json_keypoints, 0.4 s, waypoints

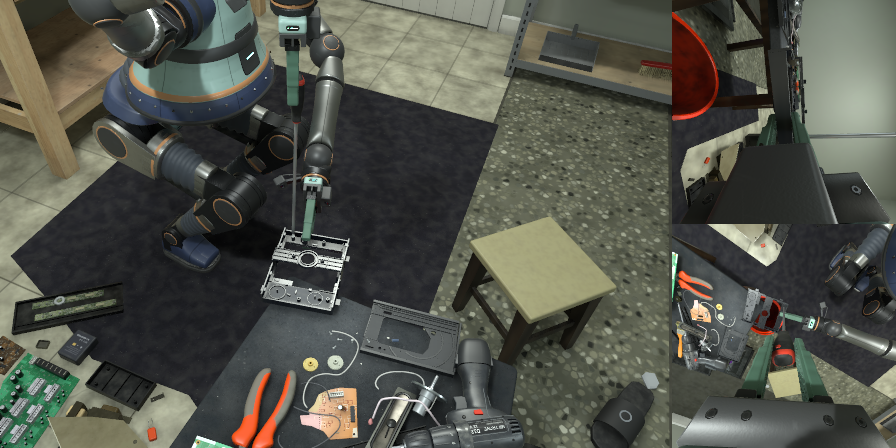R 419 -326 375, -1 -1 -100, -46 89 0, 30. L 441 -317 14, 31 -94 -16, 3 -15 99, 20. Camera 766 -1006 865, -24 64 -73, 92 39 4
{"right": {"points": [420.6, -324.6, 494.6, 430.7, -347.7, 374.7, 407.9, -303.6, 374.6]}, "left": {"points": [403.7, -204.5, 32.7, 442.0, -319.9, 33.6, 440.7, -313.8, -5.9]}}

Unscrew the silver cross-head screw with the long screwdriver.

{"right": {"points": [420.4, -327.5, 494.5, 411.7, -346.3, 374.6, 425.9, -308.6, 374.4]}, "left": {"points": [403.6, -204.3, 32.8, 441.6, -318.3, 24.6, 441.0, -315.2, 4.4]}}
